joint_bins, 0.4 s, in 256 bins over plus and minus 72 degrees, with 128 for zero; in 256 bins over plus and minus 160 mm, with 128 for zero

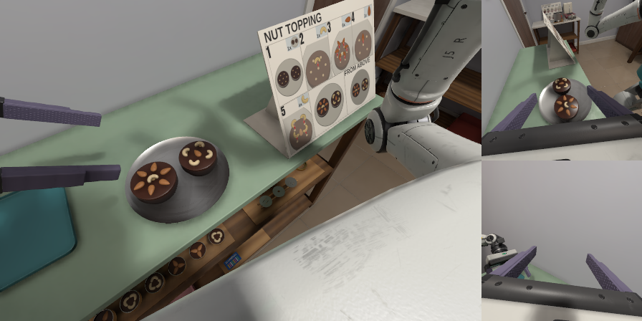R joints 52 34 5 140 -114 86 21, 447 -153 429, 79 61 -7, 61 -79 4, 128. L joints 83 61 -77 112 -57 52 -42, 448 74 182, 10 -81 -57, -99 -12 0, 128. Torso joints 303. Camera 137 -33 444, 54 -26 -80, -44 -90 0

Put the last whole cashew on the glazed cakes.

done
